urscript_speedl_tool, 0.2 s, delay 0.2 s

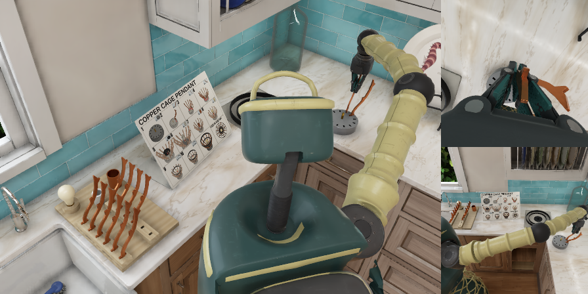R 621 987 1526, 3 100 4, 83 0 -56, 5. Base. Camera 1143, 1 66 75, 100 -1 0

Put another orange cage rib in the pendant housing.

speedl(in_tool([0.000, 0.002, 0.023, 0.00, 0.00, 0.00]), a=5)
rq_move(255)
set_base([0.000, 0.000, 0.00])
